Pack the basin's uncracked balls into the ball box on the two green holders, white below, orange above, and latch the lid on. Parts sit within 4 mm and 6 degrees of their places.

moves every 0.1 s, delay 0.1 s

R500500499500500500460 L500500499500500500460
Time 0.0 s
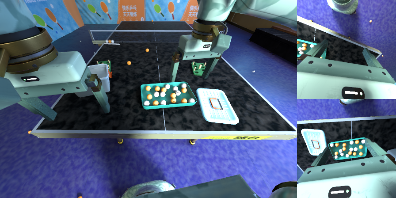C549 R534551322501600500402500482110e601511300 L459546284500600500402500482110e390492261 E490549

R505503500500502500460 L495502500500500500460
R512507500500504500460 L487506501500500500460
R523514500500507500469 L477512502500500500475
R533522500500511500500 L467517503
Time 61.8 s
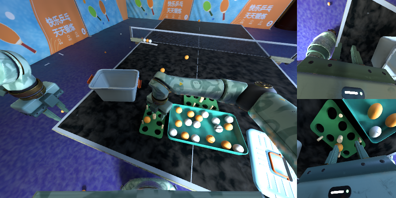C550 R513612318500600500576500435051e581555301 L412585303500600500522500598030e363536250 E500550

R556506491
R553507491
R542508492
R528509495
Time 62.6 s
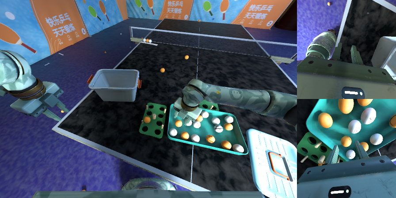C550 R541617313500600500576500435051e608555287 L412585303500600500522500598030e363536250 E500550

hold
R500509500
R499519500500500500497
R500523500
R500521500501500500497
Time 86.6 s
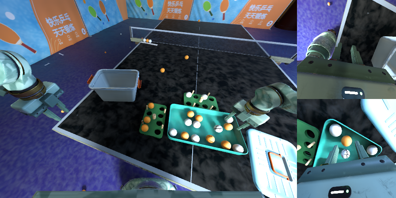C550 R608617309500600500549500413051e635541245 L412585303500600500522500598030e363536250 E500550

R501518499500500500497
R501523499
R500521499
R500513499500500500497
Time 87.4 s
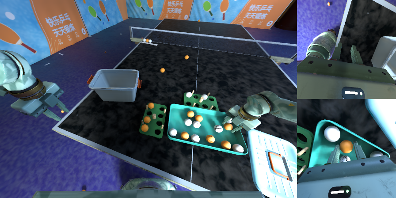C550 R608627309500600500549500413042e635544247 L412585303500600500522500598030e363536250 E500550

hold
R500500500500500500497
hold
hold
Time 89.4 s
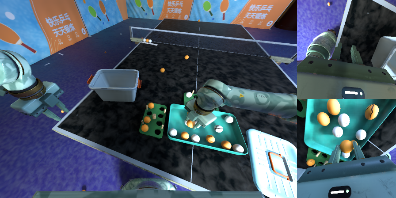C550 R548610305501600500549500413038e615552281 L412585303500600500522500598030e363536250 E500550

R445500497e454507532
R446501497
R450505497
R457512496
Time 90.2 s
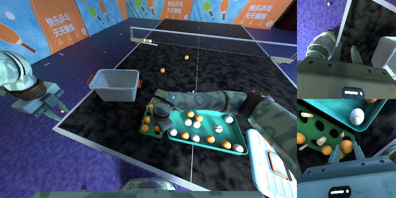C550 R512620303501600500549500413038e583563298 L412585303500600500522500598030e363536250 E500550

R501515499e500501500
R500506500500500500508e500497502
Re501497501
hold
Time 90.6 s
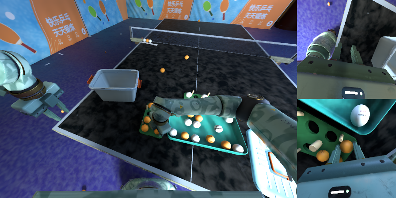C550 R511627303500600500548500413038e583565297 L412585303500600500522500598030e363536250 E500550

hold
R501500499
hold
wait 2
R500488499
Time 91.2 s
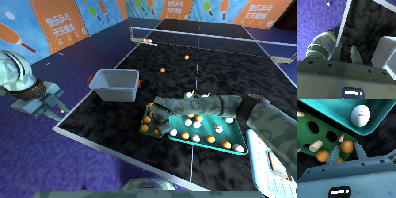C550 R511627303500600500548500413046e583565297 L412585303500600500522500598030e363536250 E500550

R501476500
R508465503500501500500
R518462505500503500505
R535475509500506500500
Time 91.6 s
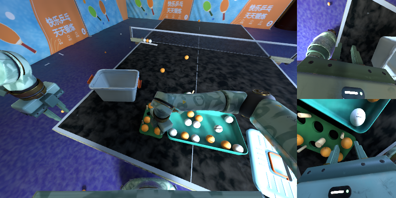C550 R513618303500600500548500412046e585559299 L412585303500600500522500598030e363536250 E500550

R548492512500509500500
R555501514500510500500
R555504514500510500500
R554505514500510500500
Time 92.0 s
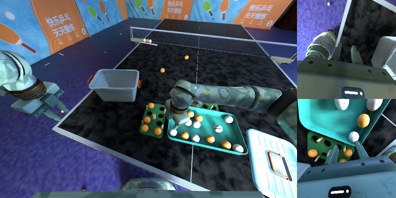C550 R531612308500600500538500407051e601554292 L412585303500600500522500598030e363536250 E500550

R551506513500509499500
R541508510500506499500
R528509507500503499500
R514506503500502500500
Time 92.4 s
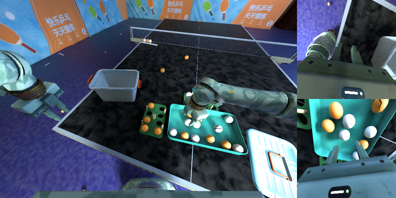C550 R552615314500600500526500403051e615553280 L412585303500600500522500598030e363536250 E500550

R505502501
hold
R500500500
hold
hold
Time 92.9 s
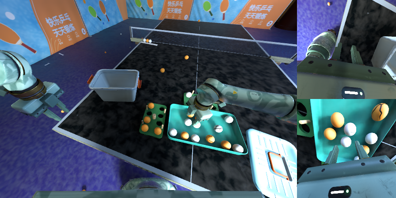C550 R556617315500600500524500403051e617553278 L412585303500600500522500598030e363536250 E500550

hold
R499509501
R498518502500500500497
R498523501
R500521500500500500497
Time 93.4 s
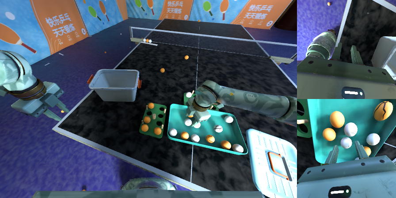C550 R555621315500600500524500403048e616555278 L412585303500600500522500598030e363536250 E500550

R500513499
R500505499501500500497
hold
R500500500500500500497
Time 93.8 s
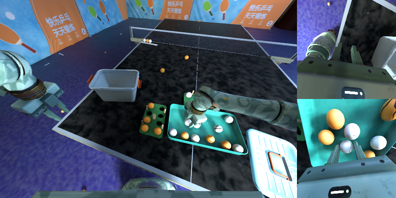C550 R555627315500600500524500403042e615558278 L412585303500600500522500598030e363536250 E500550

hold
R500500500500500500497
hold
hold
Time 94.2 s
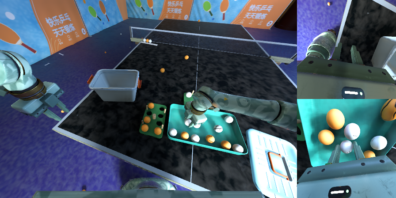C550 R555627315500600500524500403038e615558278 L412585303500600500522500598030e363536250 E500550

R501490500
R501478500
R505466502
R511461506
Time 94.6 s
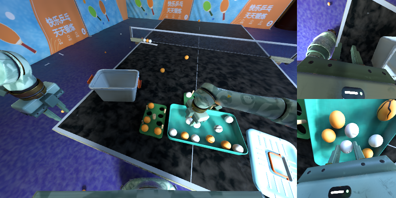C550 R555621315500600500524500403038e616556278 L412585303500600500522500598030e363536250 E500550

R525470514
R538485521
R545494525
R546498526
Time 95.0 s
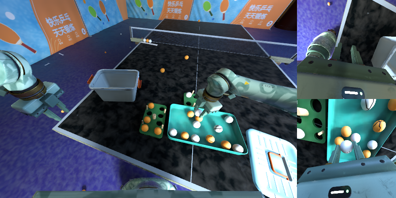C550 R568611323500600500524500403038e621549275 L412585303500600500522500598030e363536250 E500550

R545500525
R545500525e504492497
R546499526
R545500525
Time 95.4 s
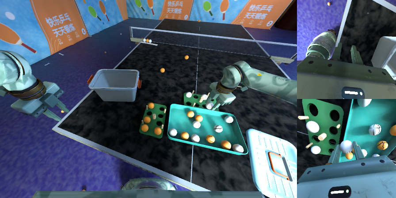C550 R587610334499600499524500403038e624546272 L412585303500600500522500598030e363536250 E500550

R540507522
R533515518
R520525511
R508532504
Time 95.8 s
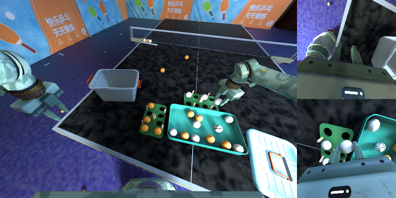C550 R603615343499600499524500403038e622546274 L412585303500600500522500598030e363536250 E500550

R501530501
R499524500501500499500
R499514499
R500505499500500500508
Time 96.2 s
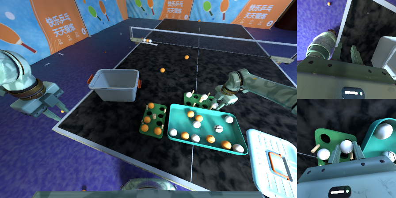C550 R604626343500600500524500403038e620551275 L412585303500600500522500598030e363536250 E500550

R500500500500500500500
hold
hold
hold
R500500499
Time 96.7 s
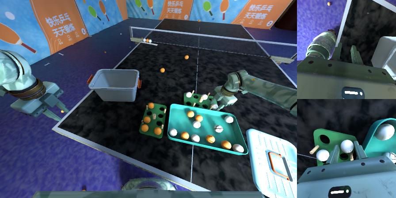C550 R604627343500600500524500403046e620552276 L412585303500600500522500598030e363536250 E500550

hold
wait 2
R500490500
R499480499
R496467497
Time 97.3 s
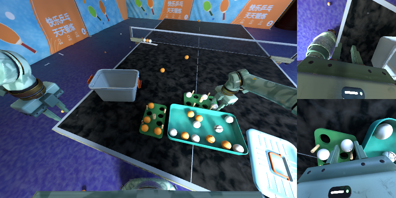C550 R604624343500600500524500403046e620551275 L412585303500600500522500598030e363536250 E500550

R492462493500499500505
R480472483500497500500
R468487473500495500500
R462497469500494500500
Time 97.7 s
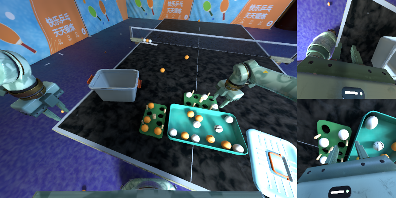C550 R598612338500600500527500404051e624546272 L412585303500600500522500598030e363536250 E500550

R460501468499494500500
R460504468499495501500
R460505467499495501500
R461505468500495500500
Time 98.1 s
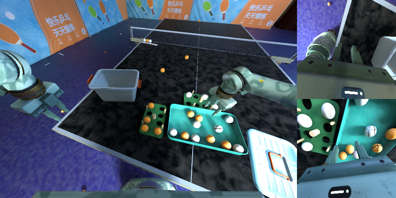C550 R581613325500600500535500406051e626546269 L412585303500600500522500598030e363536250 E500550

R463506470499495500500
R471508476499496501500
R481508484
R491506492
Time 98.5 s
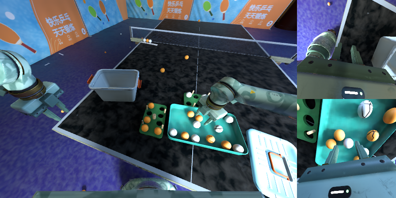C550 R568615313500600500541500409051e624549270 L412585303500600500522500598030e363536250 E500550

R496503497
hold
hold
hold
R500509499
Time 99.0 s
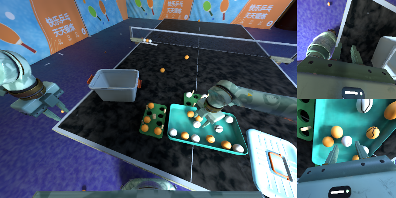C550 R566617312500600500541500409051e624550270 L412585303500600500522500598030e363536250 E500550

R499519498500500500497e498505501
R499523498
R500520500501500500497
R500513500
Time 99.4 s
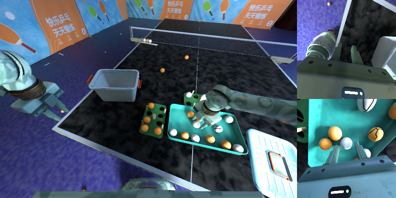C550 R565623312500600500541500409048e623552271 L412585303500600500522500598030e363536250 E500550

R500505500500500500497
hold
R500500499500500500497
hold
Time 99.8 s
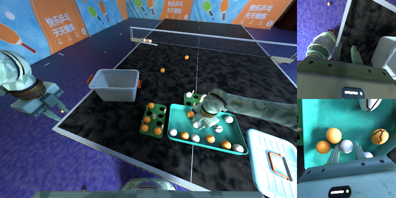C550 R565627312500600500541500409042e622554271 L412585303500600500522500598030e363536250 E500550

R500500500500500500497
R500500500
hold
R500498500
R500489500
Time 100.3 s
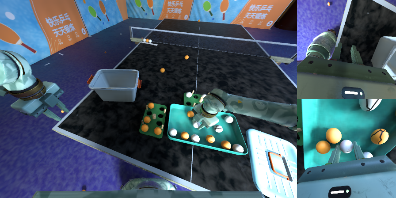C550 R565627312500600500541500409038e622554271 L412585303500600500522500598030e363536250 E500550

R500477501
R502465506
R506460515
R512470531
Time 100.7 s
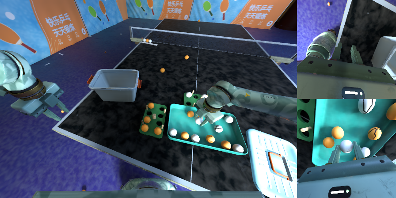C550 R566616314500600500541500409038e623550271 L412585303500600500522500598030e363536250 E500550

R516486545
R518496551
R518500551
R517505548
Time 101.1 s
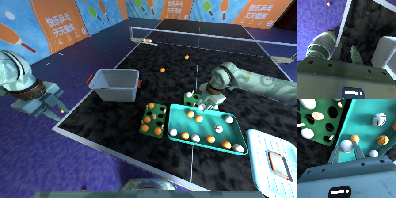C550 R573610333500600499541499409038e620547277 L412585303500600500522500598030e363536250 E500550

R515513542
R510524527
R505533512
R502533503
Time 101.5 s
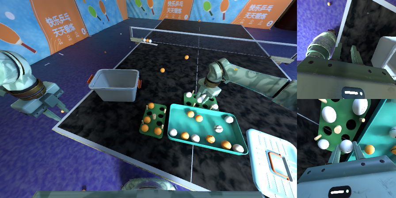C550 R578617348500600499541499409038e612549285 L412585303500600500522500598030e363536250 E500550

R501526500
R500515499
R500506499501500500508
hold
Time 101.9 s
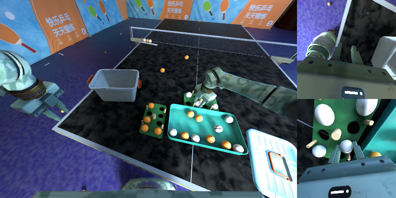C550 R578627348500600500541500409043e610554285 L412585303500600500522500598030e363536250 E500550

hold
hold
R500490500
R500478499
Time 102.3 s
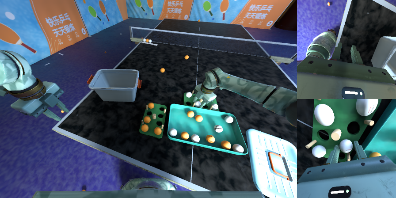C550 R578627348500600500541500409046e610555285 L412585303500600500522500598030e363536250 E500550

R498466493500503500500
R496462485500506500500
R494474473499511500500
R491492462499515500500
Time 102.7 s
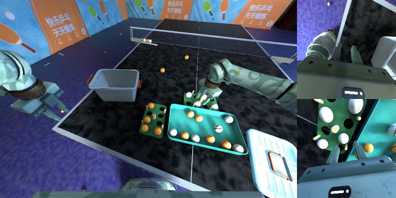C550 R577613344500600501535501406046e614549283 L412585303500600500522500598030e363536250 E500550

R490504456499518500500e517501479
R489508456499517500500
R491509464500512500500
R494510474500507501500
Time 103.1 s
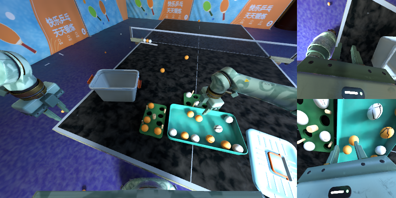C550 R573615326501600500512500401046e621549275 L412585303500600500522500598030e363536250 E500550

R497507487499504501500
R498503495
hold
R500500499
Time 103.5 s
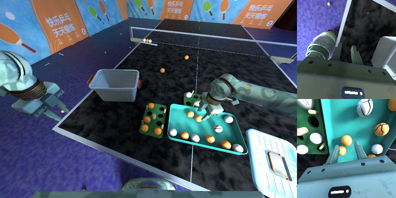C550 R572617322500600500507500400046e623551272 L412585303500600500522500598030e363536250 E500550

hold
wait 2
R501509500
R502518500
R501522500
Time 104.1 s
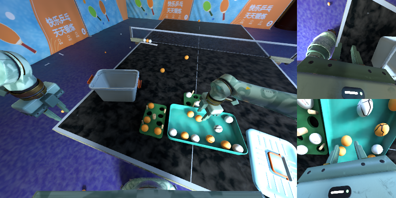C550 R572619322500600500507500400046e623551272 L412585303500600500522500598030e363536250 E500550

R501521499500500500497
R500513499
R500505500501500500497
hold
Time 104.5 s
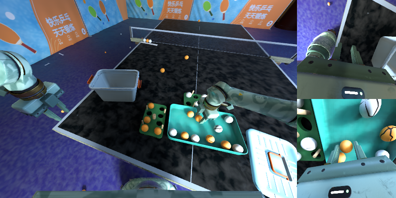C550 R572627321500600499507499400043e622555272 L412585303500600500522500598030e363536250 E500550

R500500500500500500497
hold
hold
R500490499
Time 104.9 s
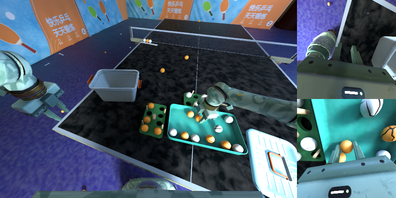C550 R572627322500600500507500400039e622555272 L412585303500600500522500598030e363536250 E500550

R500479499
R495467500
R487461501
R472470504
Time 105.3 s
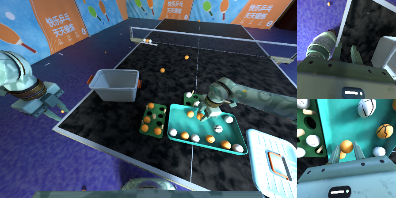C550 R571619322500600500507500400039e622552272 L412585303500600500522500598030e363536250 E500550

R458484505
R450494506
R449498506e467504533
R449500506
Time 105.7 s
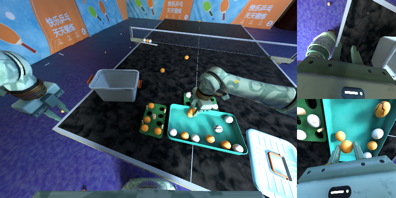C550 R556611324500600500507500400039e615551282 L412585303500600500522500598030e363536250 E500550

R448500506
R448499506
R450501505
R456507504
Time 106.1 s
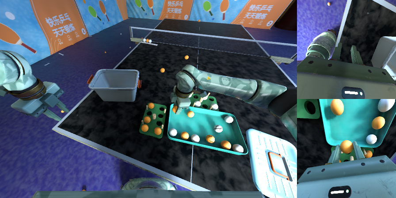C550 R534610326500600500507500400039e598553294 L412585303500600500522500598030e363536250 E500550

R464515504
R478525503
R491531501
R499529499
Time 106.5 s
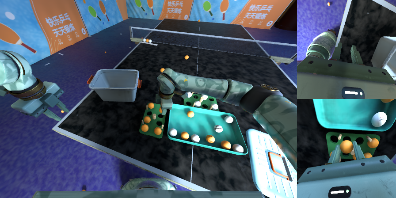C550 R518617328501600500507499400039e584557300 L412585303500600500522500598030e363536250 E500550

R500523499
R500513499
R500505500500500500507
R501501500
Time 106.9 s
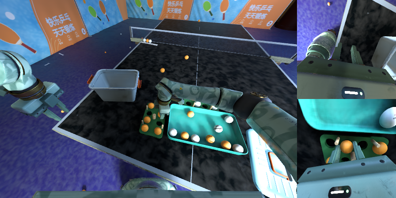C550 R518627328500600500507500400039e583563298 L412585303500600500522500598030e363536250 E500550

hold
hold
hold
hold
R500489500
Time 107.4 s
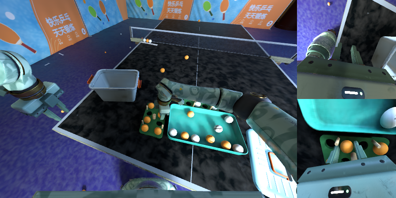C550 R518627328500600500507499400046e583563298 L412585303500600500522500598030e363536250 E500550

R501478499
R503466493
R507462485
R516474472
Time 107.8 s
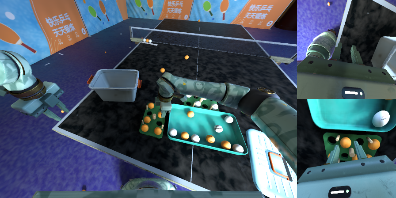C550 R519617326500600500507500400046e585559299 L412585303500600500522500598030e363536250 E500550

R523492459500500500500
R526504453
R525508455
R519509465
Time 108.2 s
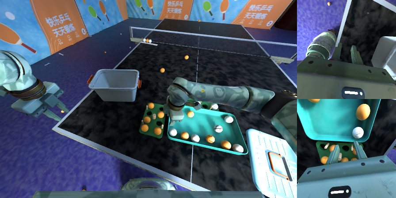C550 R528613310500600501507501400046e597557294 L412585303500600500522500598030e363536250 E500550

R513509476
R507507487
R503504494
hold
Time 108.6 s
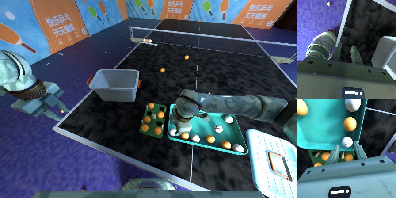C550 R533617301500600500507500400046e604559288 L412585303500600500522500598030e363536250 E500550

hold
hold
R499509499
R499519498
R499523498
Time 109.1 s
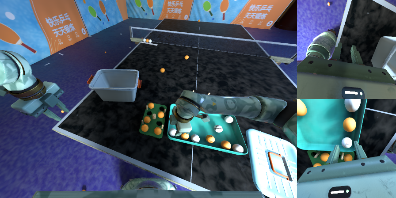C550 R533618301500600500507500400046e604560288 L412585303500600500522500598030e363536250 E500550

R500521499500500500497
R500513500500500500496
R500505500
R500501500501500500497
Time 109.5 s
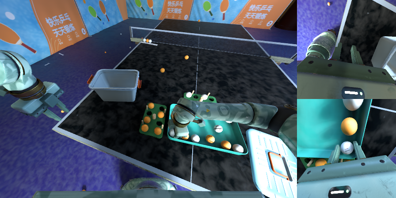C550 R533627300500600499507499400042e603565286 L412585303500600500522500598030e363536250 E500550

hold
R500500500500500500497
hold
hold
